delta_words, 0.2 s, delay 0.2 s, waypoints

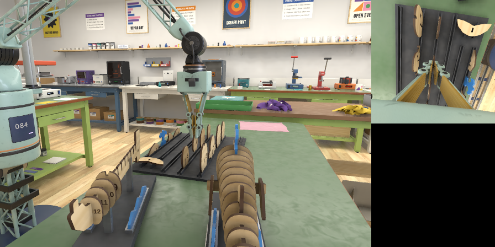R 37 253 970, 1 100 -1, -95 1 30, 5. Camera 363, 0 22 98, 100 0 0

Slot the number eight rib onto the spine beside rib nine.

R left 23 up 70 near 50 tipaway 1 tipleft 1 close 5
